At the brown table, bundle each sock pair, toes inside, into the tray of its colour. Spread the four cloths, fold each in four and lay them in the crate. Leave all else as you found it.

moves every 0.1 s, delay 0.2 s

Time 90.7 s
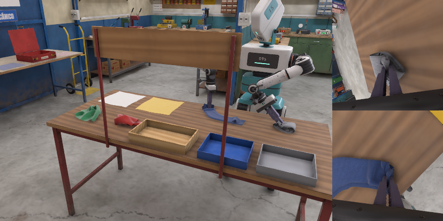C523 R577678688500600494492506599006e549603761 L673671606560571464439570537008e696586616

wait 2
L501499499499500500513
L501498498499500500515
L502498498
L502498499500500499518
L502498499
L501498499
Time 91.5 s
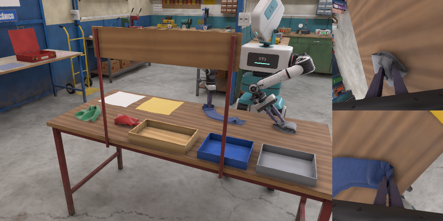C523 R577678688500600494492506599006e549603761 L674671606560571463439570537026e696586615

L497497501
L492496505
L487494508
L485493508501500501505
L489491506502500503500
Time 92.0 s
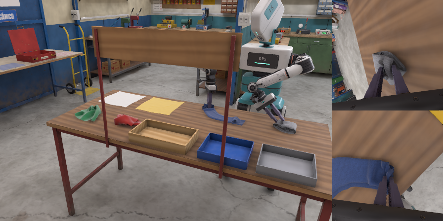C523 R577678688500600494492506599006e549603761 L672669607561571463440571537026e695585616

L495489503504501506513
L501487501506501509500
L504486499507501511518
L507486497508501511500
L509486496508502511509
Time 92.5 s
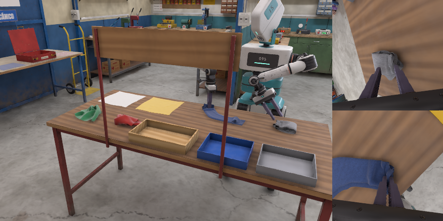C523 R577678688500600494492506599006e549603761 L669662609552579468433561542047e699581615

L510487496508502512500e543488494
L511489496508501512508
L511492495508502510500
L511495493507504510508
L512497492507506510500
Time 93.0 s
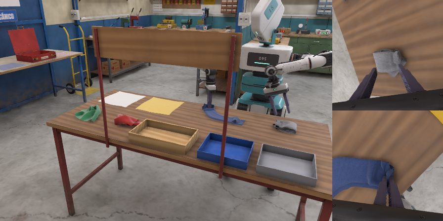C523 R577678688500600494492506599006e549602761 L674655607531593480423537552065e722575610

L513497491507507509508
L513497489507507509500
L514498487507507509506
L514499488507506508500
L512500489506505507503
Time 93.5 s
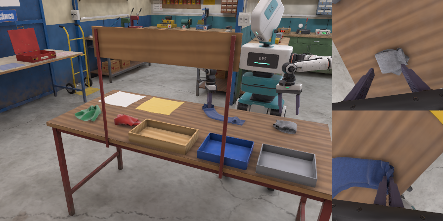C523 R577678688500600494492506599006e549602761 L681653602511599491426515566087e745578611

L509500491504504506500
L506500494503503504500
L503500497
hold
L500500500
